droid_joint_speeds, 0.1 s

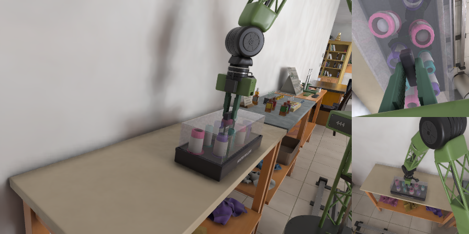R joints 3 37 122 0 21 139, 721 -39 128, 0 0 -100, -60 80 0, 17. Torso joints 654. Base. Camera 1114 600 332, -30 -91 -29, -95 28 11

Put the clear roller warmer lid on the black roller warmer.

[0.00, 0.04, 0.02, 0.00, -0.06, 0.00, 0.92, 0.000, 0.000, 0.000, 0.00]
